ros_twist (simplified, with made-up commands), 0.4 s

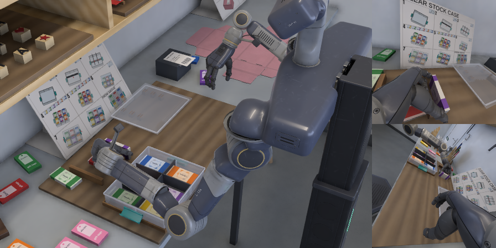R 421 -327 154, 0 0 -100, 34 94 0, 64, tips 15 7 125, 23 86 126, 6 86 125, -10 40 66, -21 39 60. L 614 73 48, 0 -77 -64, -100 0 0, 69, tips 15 12 123, 15 -100 125, 6 -43 69, -10 -41 61, -21 -40 55. Base. Camera -250 1098 1188, 39 -68 -62, -87 -50 0

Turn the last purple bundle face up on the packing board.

right_twist: {linear: {x: 0.000, y: 0.000, z: 0.000}, angular: {x: 0.00, y: 0.00, z: 0.00}}
right_gripper: {position: 0.064}
right_thumb: {thumb_x: 0.000, thumb_y: 0.000, thumb_z: 0.000}
right_index: {index_x: 0.000, index_y: 0.000, index_z: 0.000}
right_middle: {middle_x: 0.000, middle_y: 0.000, middle_z: 0.000}
right_ring: {ring_x: 0.000, ring_y: 0.000, ring_z: 0.000}
right_little: {little_x: 0.000, little_y: 0.000, little_z: 0.000}
left_twist: {linear: {x: 0.000, y: -0.028, z: 0.004}, angular: {x: 0.49, y: 0.00, z: -0.01}}
left_gripper: {position: 0.054}
left_thumb: {thumb_x: 0.000, thumb_y: -0.002, thumb_z: 0.000}
left_index: {index_x: 0.000, index_y: 0.000, index_z: 0.000}
left_middle: {middle_x: 0.000, middle_y: 0.000, middle_z: -0.008}
left_ring: {ring_x: 0.001, ring_y: -0.001, ring_z: -0.007}
left_little: {little_x: -0.002, little_y: 0.000, little_z: -0.005}
cmd_vel: {linear: {x: 0.000, y: 0.000}, angular: {z: 0.000}}
